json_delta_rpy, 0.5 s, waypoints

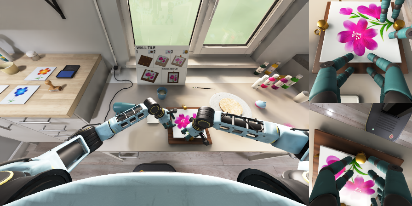R 318 -210 54, 0 -1 -100, -33 94 -1, 35, tips 18 -26 131, 19 26 131, -19 25 131, -19 -25 131. L 404 -109 40, 0 -56 -83, -100 1 0, 30, tips 19 23 131, 19 -23 131, -19 -23 131, -19 23 131. Base. Head 0 55. Camera 123 -1 653, 57 0 -82, 0 -100 0

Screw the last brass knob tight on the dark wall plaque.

{"right": {"position": {"x": -19.4, "y": 13.0, "z": -0.9}, "rotation": {"roll": 0.1, "pitch": -0.1, "yaw": 76.3}, "thumb": {"thumb_x": 0.0, "thumb_y": 0.1, "thumb_z": 0.0}, "index": {"index_x": 0.0, "index_y": -0.2, "index_z": 0.0}, "middle": {"middle_x": 0.0, "middle_y": 0.4, "middle_z": -0.2}, "ring": {"ring_x": 0.0, "ring_y": 0.3, "ring_z": 0.2}}, "left": {"position": {"x": -0.6, "y": 0.6, "z": -6.6}, "rotation": {"roll": 0.0, "pitch": 0.1, "yaw": 0.0}, "index": {"index_x": 0.0, "index_y": -0.3, "index_z": 0.1}, "middle": {"middle_x": 0.0, "middle_y": -3.0, "middle_z": 1.0}, "ring": {"ring_x": 0.0, "ring_y": 6.8, "ring_z": 1.6}}, "base": {"forward": 0.0, "left": 0.2, "turn_left": 0.0}, "head": {"pan": 0.1, "tilt": -0.1}}
